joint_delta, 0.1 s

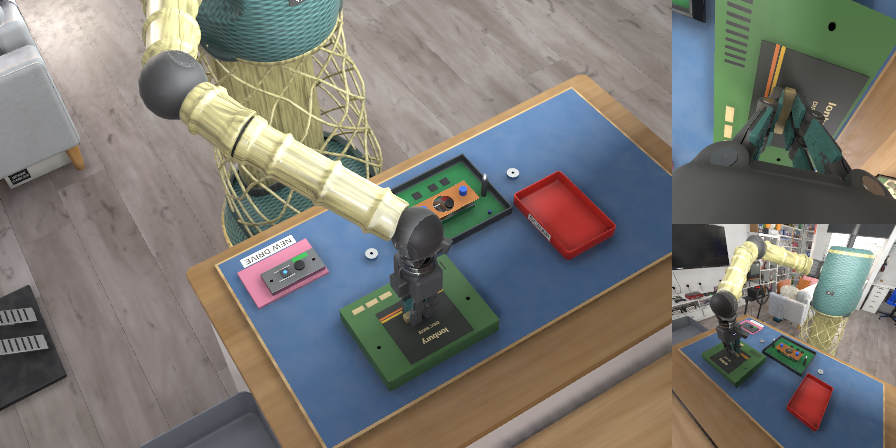R joints 105 25 54 67 -64 -70 -55, 941 -190 71, -1 0 -100, 100 -3 -1, 14. Torso joints 678. Camera 1656 -651 1429, -56 25 -79, 51 85 -9

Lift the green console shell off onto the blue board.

R499500500500500501499518
